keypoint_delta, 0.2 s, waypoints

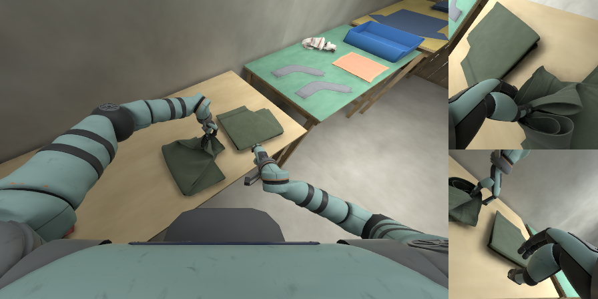R 128 554 308, -3 93 37, -7 -37 93, 30, tips 12 18 105, 18 61 105, 4 60 105. L -83 595 432, -39 89 -25, -75 -46 -48, 1, tips 14 -44 102, 17 -58 105, 4 -56 104. Base. Head 0 56. Camera 657, 0 85 52, 100 0 0

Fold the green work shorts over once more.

R500500499499498505500501496t500499500i500501500m500501500 L507513503502502502495498498t503474483i499522492m500506498 B500500500 E501500
